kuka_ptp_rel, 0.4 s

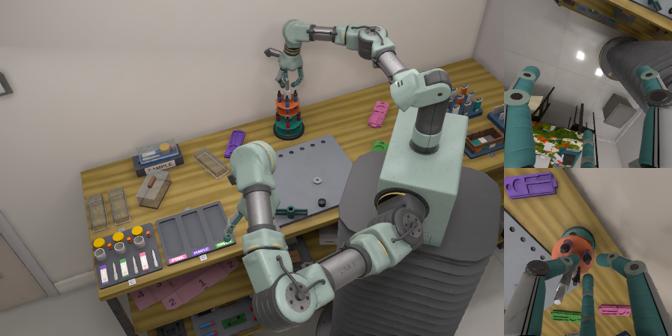R joints 91 60 -95 61 118 -93 146, 567 -551 223, 16 -3 -99, -46 -89 -5, 29, tips 0 -23 147, 20 11 147, -19 11 146. L joints 129 62 -91 120 -110 139 -79, 337 302 464, 0 0 -100, 0 -100 0, 142, tips 0 82 147, 71 -41 147, -71 -41 147. Torso joints 427. Base. Camera 30 933 1429, 30 -61 -73, -93 -36 -8

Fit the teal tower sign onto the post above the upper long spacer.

R: PTP_REL {A1 0.11, A2 0.02, A3 0.07, A4 0.04, A5 0.05, A6 -0.22, A7 0.10}
